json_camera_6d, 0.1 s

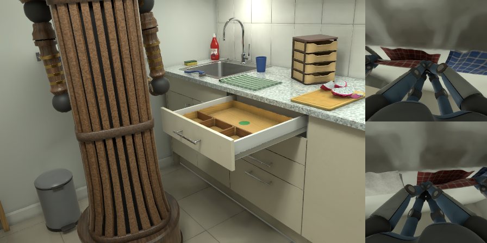R -449 -443 2278, -67 -60 44, -39 -22 -89, 0, tips 0 -9 181, 11 -2 184, -1 10 184, -11 1 184. L -607 -394 2189, -32 -70 64, -78 58 24, 0, tips 0 9 182, 10 2 184, -3 -9 183, -13 -1 182. Base. Camera 1413, -8 -93 -35
{"right": {"position": [-0.449, -0.443, 2.278], "rotation": [-0.630, 0.772, 0.082, -0.389, -0.223, -0.894], "gripper": 0.000, "thumb": [0.000, -0.009, 0.181], "index": [0.011, -0.002, 0.184], "middle": [-0.001, 0.010, 0.184], "ring": [-0.011, 0.001, 0.184]}, "left": {"position": [-0.607, -0.394, 2.189], "rotation": [0.535, 0.420, 0.733, -0.780, 0.579, 0.237], "gripper": 0.000, "thumb": [0.000, 0.009, 0.182], "index": [0.010, 0.002, 0.184], "middle": [-0.003, -0.009, 0.183], "ring": [-0.013, -0.001, 0.182]}, "base": [0.000, 0.000, 0.000]}

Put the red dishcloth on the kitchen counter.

{"right": {"position": [-0.444, -0.448, 2.266], "rotation": [-0.599, 0.800, 0.035, -0.418, -0.274, -0.866], "gripper": 0.000, "thumb": [0.000, 0.027, 0.155], "index": [-0.045, -0.001, 0.140], "middle": [0.000, -0.045, 0.141], "ring": [0.045, 0.000, 0.141]}, "left": {"position": [-0.603, -0.399, 2.176], "rotation": [0.565, 0.447, 0.694, -0.753, 0.623, 0.212], "gripper": 0.000, "thumb": [0.000, -0.027, 0.154], "index": [-0.045, 0.000, 0.140], "middle": [0.000, 0.046, 0.140], "ring": [0.037, 0.000, 0.140]}, "base": [0.000, 0.000, 0.000]}
